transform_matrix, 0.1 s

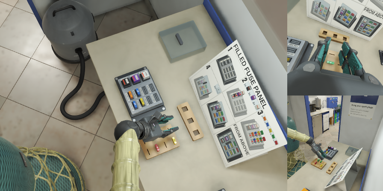R 752 -143 112, 74 -6 -67, -8 -100 0, 36. Camera 494 -359 1297, 18 29 -94, 88 -47 2
matrix: 0.665 -0.082 0.743 0.752 -0.058 -0.997 -0.059 -0.143 0.745 -0.004 -0.667 0.112; gripper: 0.036

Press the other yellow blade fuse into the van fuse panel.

matrix: 0.665 -0.086 0.742 0.760 -0.058 -0.996 -0.063 -0.184 0.745 -0.001 -0.667 0.101
